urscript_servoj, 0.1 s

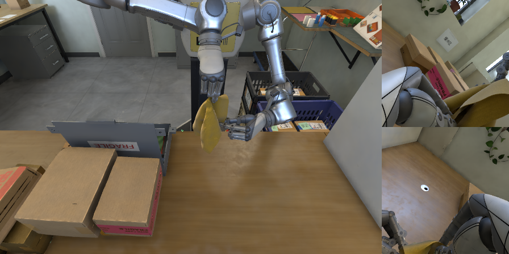R joints 104 49 -90 124 66 -77 102, 601 -21 332, 0 0 -100, 100 2 0, 0, tips 17 43 133, 18 58 134, 7 49 68, -11 47 60. L joints 19 22 -16 114 77 -48 50, 596 20 220, -21 -97 -9, -98 21 0, 0, tips 17 -44 136, 18 -58 136, 7 -47 80, -11 -44 71. Torso joints 696. Base. Camera 1099 -71 682, -72 -3 -69, -3 100 -1
servoj([1.8216, 0.8497, -1.5655, 2.1699, 1.1435, -1.3479, 1.7801]) # right
rq_move(255) # right
set_thumb([0.017, 0.043, 0.133]) # right
set_index([0.018, 0.058, 0.134]) # right
set_middle([0.007, 0.049, 0.068]) # right
set_ring([-0.011, 0.047, 0.060]) # right
servoj([0.3321, 0.3805, -0.2732, 1.9951, 1.3414, -0.8323, 0.8743]) # left
rq_move(255) # left
set_thumb([0.017, -0.044, 0.136]) # left
set_index([0.018, -0.058, 0.136]) # left
set_middle([0.007, -0.047, 0.080]) # left
set_ring([-0.011, -0.044, 0.071]) # left
set_torso([0.696])
set_base([0.000, 0.000, 0.0000])

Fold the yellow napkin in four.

servoj([1.8199, 0.8511, -1.5641, 2.1701, 1.1427, -1.3452, 1.7811]) # right
set_thumb([0.018, 0.056, 0.128]) # right
set_index([0.020, 0.046, 0.129]) # right
set_middle([0.007, 0.048, 0.068]) # right
servoj([0.3335, 0.3864, -0.2730, 1.9976, 1.3379, -0.8369, 0.8794]) # left
set_thumb([0.019, -0.058, 0.131]) # left
set_index([0.020, -0.044, 0.131]) # left
set_middle([0.007, -0.047, 0.077]) # left
set_ring([-0.011, -0.044, 0.069]) # left
set_base([0.000, 0.000, 0.0004])
